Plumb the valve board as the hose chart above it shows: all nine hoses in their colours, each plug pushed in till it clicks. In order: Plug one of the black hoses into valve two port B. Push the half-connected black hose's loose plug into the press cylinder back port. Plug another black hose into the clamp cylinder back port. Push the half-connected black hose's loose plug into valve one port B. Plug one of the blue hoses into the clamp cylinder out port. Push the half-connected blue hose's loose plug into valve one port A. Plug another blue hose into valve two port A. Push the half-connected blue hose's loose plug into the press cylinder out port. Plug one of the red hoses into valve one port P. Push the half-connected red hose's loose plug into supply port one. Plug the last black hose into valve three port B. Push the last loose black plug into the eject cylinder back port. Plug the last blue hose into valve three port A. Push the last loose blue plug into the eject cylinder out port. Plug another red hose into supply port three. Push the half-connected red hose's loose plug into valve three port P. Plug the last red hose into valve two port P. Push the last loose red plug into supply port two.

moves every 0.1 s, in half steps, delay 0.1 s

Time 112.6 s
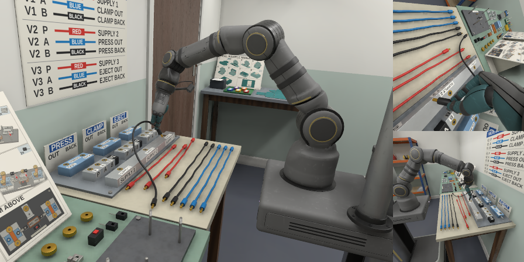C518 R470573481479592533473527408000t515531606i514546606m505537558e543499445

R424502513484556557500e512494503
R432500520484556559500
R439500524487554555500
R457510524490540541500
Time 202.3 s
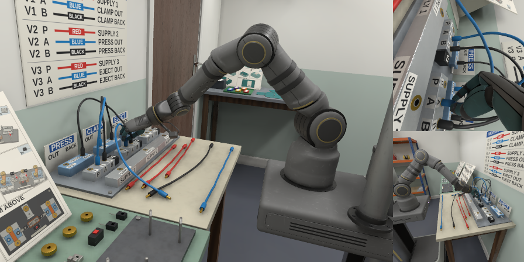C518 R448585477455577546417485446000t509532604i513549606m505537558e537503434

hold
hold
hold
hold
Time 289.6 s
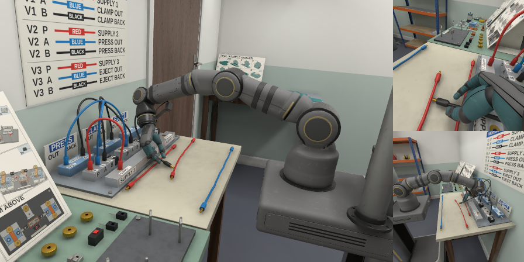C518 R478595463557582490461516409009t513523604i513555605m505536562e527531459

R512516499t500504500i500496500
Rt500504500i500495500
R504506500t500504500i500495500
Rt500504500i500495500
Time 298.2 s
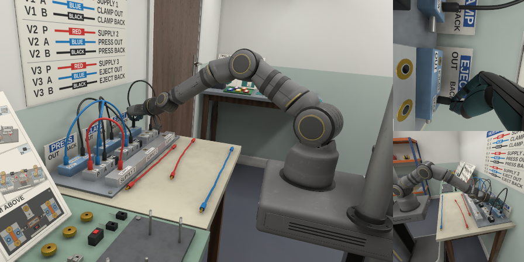C518 R443584530479565573403477493000t511533604i514545606m505538553e539518469

R538440461499488488500t502490501i499511500m500499507
R554422439501476474500t501491501i499509500
R565424428500466460500t500496500i499505499m500499503
R567438426499456450500i500501500
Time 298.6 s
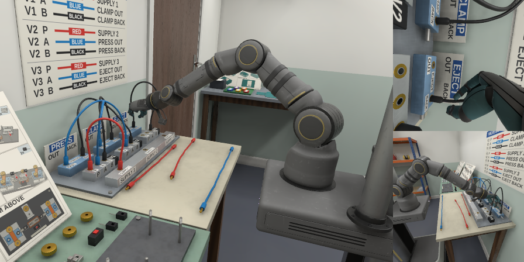C518 R447577525478566572402482487008t513525605i513555605m505536561e544509466

R569452428499452444500i500499500m500500501
R569464432498450441500e540454460
R571474434498450440500
R574478439498450440500
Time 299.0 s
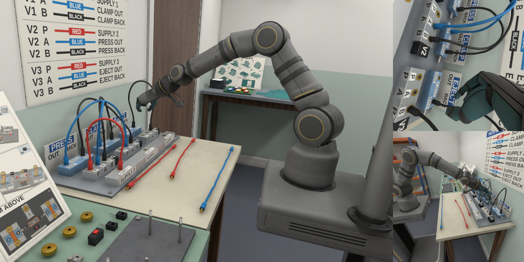C518 R458568513481572567408510463010t513523604i513556605m505536562e553498459

R578482443500448440500
R581486450500448440500
R583490452498448440500
R587492456498450440500
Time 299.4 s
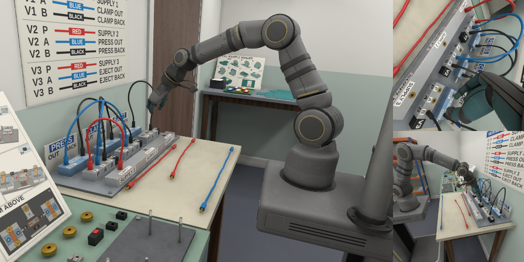C518 R470565504487577562429537439010t513523604i513556605m505536562e557494455

R590492460498450440500
R592494465500450440500
R593496469500450440500
R595498473500450440500
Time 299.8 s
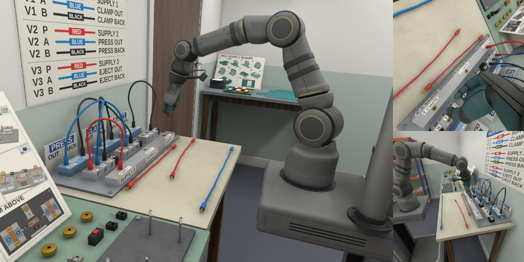C518 R484564497495580559464554424010t513523604i513556605m505536562e559492452

R595498477498450440500
R594500481498450440500
R594502485498450440500
R591504491500448440500
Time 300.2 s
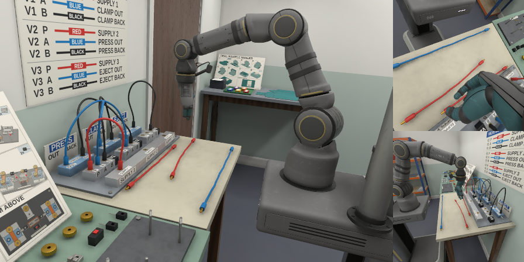C518 R500564492505581559504559419010t513523604i513556605m505536562e560491451

R589506493500448440500
R585508496500448440500
R582512500500450440500
R578516506500450440500
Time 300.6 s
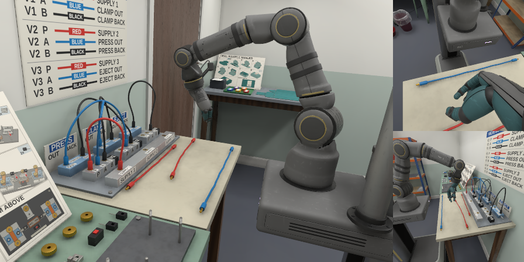C518 R514565491513578561545551426010t513523604i513556605m505536562e560491449

R574520507500450440500
R567528509500450440500
R563536510500450440500
R559552516500448442500
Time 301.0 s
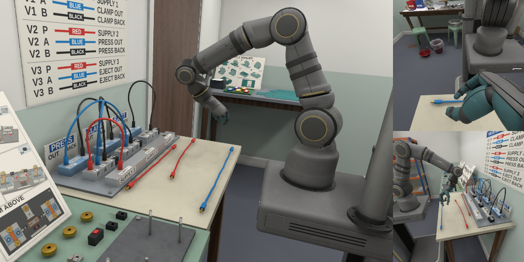C518 R527568492520572566577530443010t513523604i513556605m505536562e559491448

R552568519499452444500
R542592520500462456500
R528610519499474470500
R519606516
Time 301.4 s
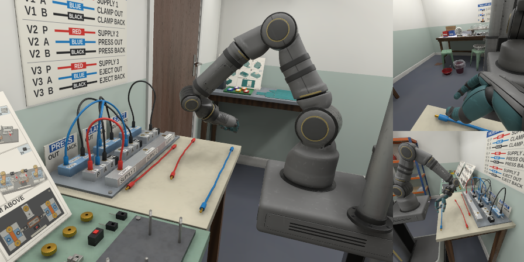C518 R536578494523566572594503466010t513523604i513556605m505536562e553495451

R511588511
R505556507
hold
hold
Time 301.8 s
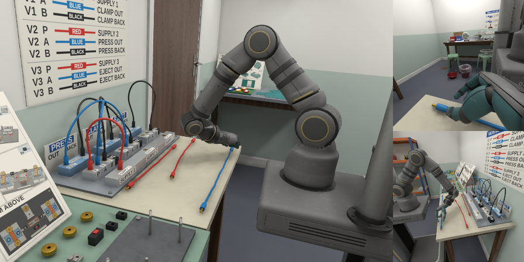C518 R538593497524564573596496472010t513523604i513556605m505536562e545502455

hold
hold
R501508506
R503516510500502500500
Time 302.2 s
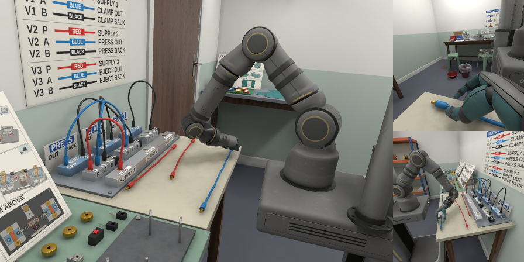C518 R538594497523565573596497472010t513523604i513556605m505536562e544503456

R504522517
R506522519t500502500i500497500
R504518517t500504500i500495500
R505514515t500504500
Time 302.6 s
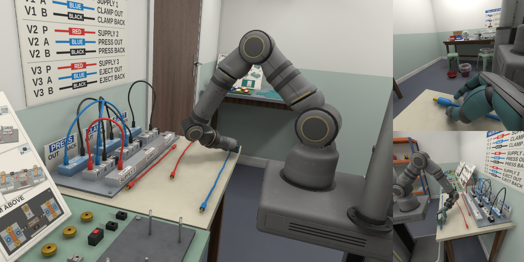C518 R539598499524564573596497471008t513524604i513554605m505536562e543505457

Rt500504500i501495500
R501508506t499503500i501495500
Rt498504500i500495500
R500508504t498504500i500495500
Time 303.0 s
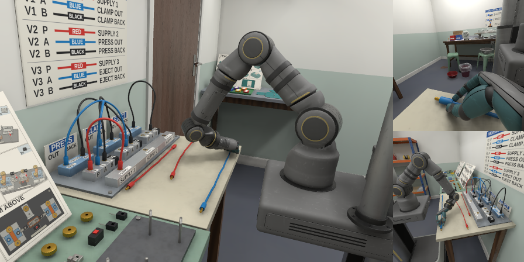C518 R539598500524564573596497471002t515528604i514549606m505536562e542506458

Rt498501500i500498500
R500506504t498507498i501492497m500500499
R500502504m500500498
R500488504t498509498i501490497
